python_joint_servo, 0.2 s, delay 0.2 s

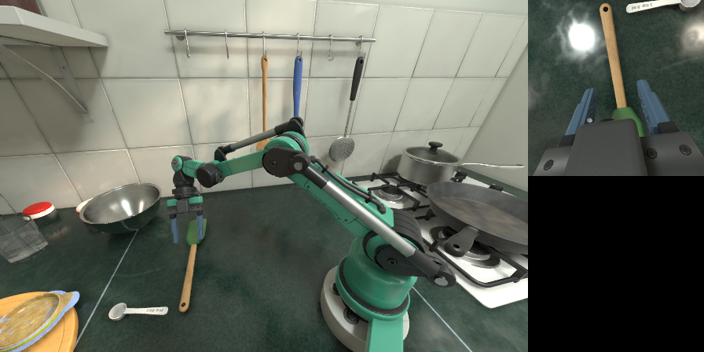R joints -3 61 115 26 111 -127, 386 95 66, -38 39 -84, 71 70 0, 46. Camera 50 264 414, 48 -73 -48, -83 -55 0
arm.servo_j([-0.057, 1.061, 2.013, 0.451, 1.941, -2.208])
arm.gripper.move(0.046)

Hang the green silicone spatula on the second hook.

arm.servo_j([-0.066, 1.088, 2.066, 0.453, 1.940, -2.204])
